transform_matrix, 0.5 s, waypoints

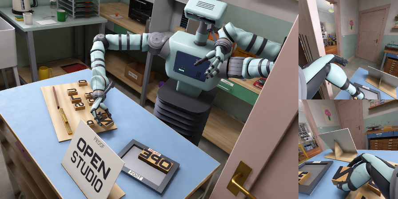R 573 -208 74, 17 81 -56, 98 -20 0, 30, tips 13 10 104, 13 67 105, 6 37 54. L 458 120 413, 52 -51 -69, -76 -64 -10, 81, tips 13 10 103, 18 -89 104, 3 -89 105. Base. Camera 1278 262 771, -78 -31 -55, -45 88 15
right matrix: 0.109 0.980 0.166 0.573 0.552 -0.199 0.810 -0.208 0.827 0.003 -0.563 0.074; gripper: 0.030; thumb: 0.013 0.010 0.104; index: 0.013 0.067 0.105; middle: 0.006 0.037 0.054
left matrix: 0.388 -0.763 0.517 0.458 -0.577 -0.639 -0.509 0.120 0.719 -0.100 -0.688 0.413; gripper: 0.081; thumb: 0.013 0.010 0.103; index: 0.018 -0.089 0.104; middle: 0.003 -0.089 0.105
base: 0.000 0.000 0.000

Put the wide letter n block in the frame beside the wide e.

right matrix: 0.029 0.999 0.046 0.589 0.567 -0.055 0.822 -0.087 0.823 0.002 -0.568 0.071; gripper: 0.015; thumb: 0.014 0.025 0.103; index: 0.014 0.053 0.103; middle: 0.006 0.037 0.053
left matrix: 0.387 -0.764 0.517 0.458 -0.577 -0.638 -0.510 0.120 0.719 -0.100 -0.688 0.412
